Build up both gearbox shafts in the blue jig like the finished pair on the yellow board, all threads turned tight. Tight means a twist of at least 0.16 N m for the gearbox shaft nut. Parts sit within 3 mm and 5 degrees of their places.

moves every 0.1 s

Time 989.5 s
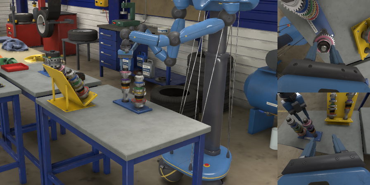C517 R480619900456559432416500554056e559643931 L477640840500600500400500496042e557588843

L501500500500449500500
L500500500500449500500
L500499500500449500500
L500499500500449500500
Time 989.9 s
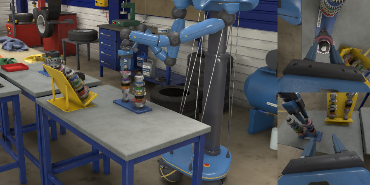C517 R480619900456559432416500554056e559643931 L477640840500600500431500428042e557588843

L501500500500449500500
L501500500500449500500
L500500500500449500500
L500499500500449500500
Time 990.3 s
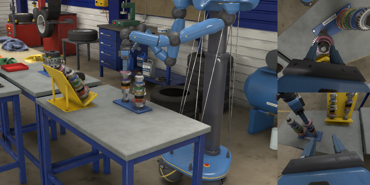C517 R480619900456559432416500554056e559643931 L477640840500600500501500400042e557588843

L500499500500449500500
L500499500500449500500
L500499500501449500500
L501500500501449500500
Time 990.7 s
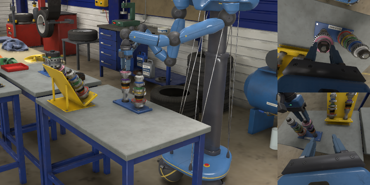C517 R480619900456559432416500554056e559643931 L477640840500600500571500429042e557588843

L501500500500449500500
L500500500500449500500
L500499501500449500500
L500499500500449500500
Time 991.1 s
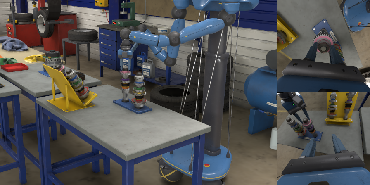C517 R480619900456559432416500554056e559643931 L477640840500600500600500499042e557588843

L500500500500449500500
L500500500500451500500
L500499500500459500500
L500499500500469500500
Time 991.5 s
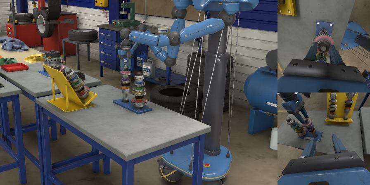C517 R480619900456559432416500554056e559643931 L477640840500600500579500561042e557587843

L501500500500483500500
hold
hold
L500499500500500500460
L500499500500500500460
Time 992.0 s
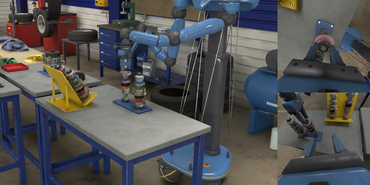C517 R480619900456559432416500554056e559643931 L477640840500600500573500569042e557588843

L500500500500500500460
hold
L500500501500500500468
hold
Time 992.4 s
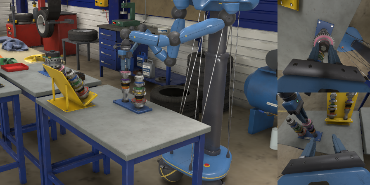C517 R480619900456559432416500554056e559643931 L477640840500600500573500569031e557588843

L500500501500504500500
L500500500500522500500
L500500500500541500500
L501500500500549500500
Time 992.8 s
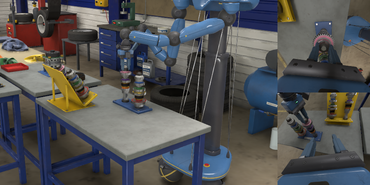C517 R480619900456559432416500554056e559643931 L477640840500600500591500542031e557587843

L501500501500551500500
L501500501500551500500
L501500501500551500500
L501500501500551500500
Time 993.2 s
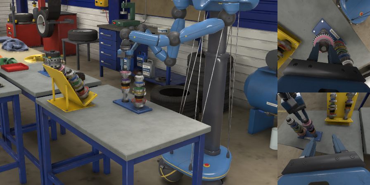C517 R479619900456559432416500554056e559643931 L477640840500600500591500458031e557588843

L501500501500551500500
L501500501500552500500
L501500501500551500500
L501500501500551500500
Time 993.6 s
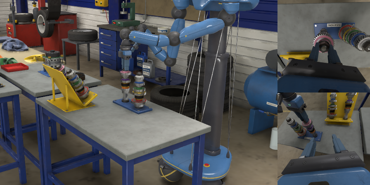C517 R479619900456559432416500554056e559643931 L477640840500600500536500407031e557588843

L501500500500552500500
L501500500500551500500
L501500500500551500500
L501500500500551500500
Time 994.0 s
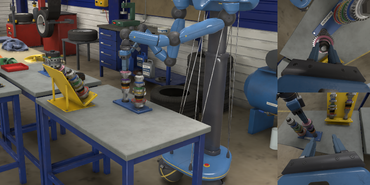C517 R479619900456559432416500554056e559643931 L477640840500600500460500408031e557588843

L501500500500551500500
L501500500500551500500
L501500500500552500500
L501500500500552500500
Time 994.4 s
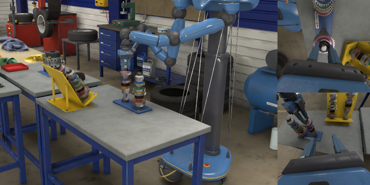C517 R479619900456559432416500554056e559643931 L477640840500600500407500463031e557588843

L501500500500551500500
L501500500500551500500
L501500500500551500500
L501500500500551500500
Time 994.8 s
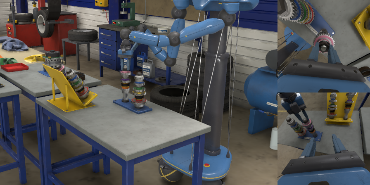C517 R479619900456559432416500554056e559643931 L477640840500600500407500538031e557588843

L501500500500548500500
L501500500500535500500
L500500500500521500500
L500500500500510500500
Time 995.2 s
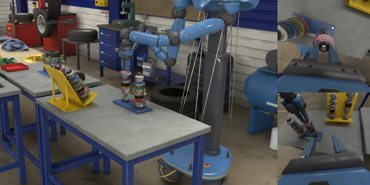C517 R480619900456559432416500554056e559643931 L477640840500600500432500573031e557588843

hold
hold
L501500500500502500517
hold
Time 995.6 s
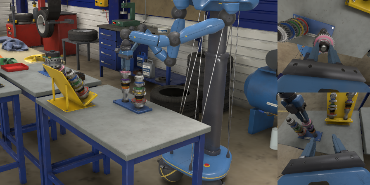C517 R480619900456559432416500554056e559643931 L477640840500600500432500573031e557588843

hold
hold
L500499500
L500499500500501500500
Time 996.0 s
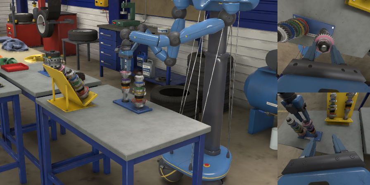C517 R480618900456559432416500554056e559643931 L477640840500600500433500575048e557588843

hold
hold
L500493500
L500486500
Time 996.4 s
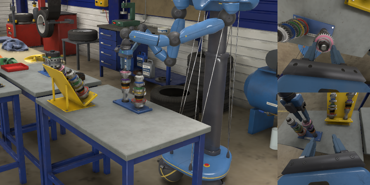C517 R479619900456559432416500554056e559643931 L477638840500600500434500575048e557588843

L500479500
L500476500
L500478500
L500483500
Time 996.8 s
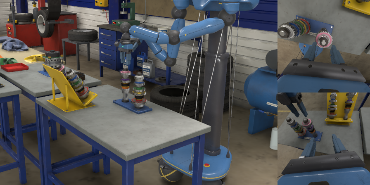C517 R480619900456559432416500554056e559643931 L477629840500600500434500575048e556585843

L500488500
L501493500
L501497500
hold
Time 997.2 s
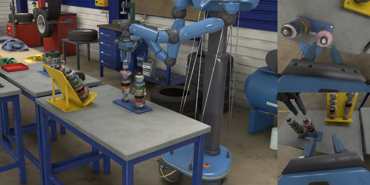C517 R480619900456559432416500554056e559643931 L477626840500600500434500575048e555584843

hold
hold
hold
hold
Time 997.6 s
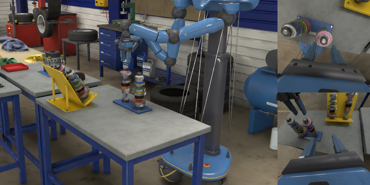C517 R480619900456559432416500554056e559643931 L477626840500600500434500575048e555584843

hold
hold
hold
hold
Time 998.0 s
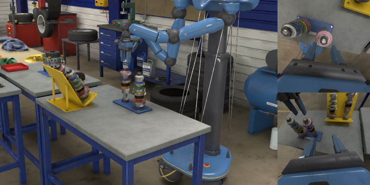C517 R480619900456559432416500554056e559643931 L477626840500600500434500575048e555584843

done
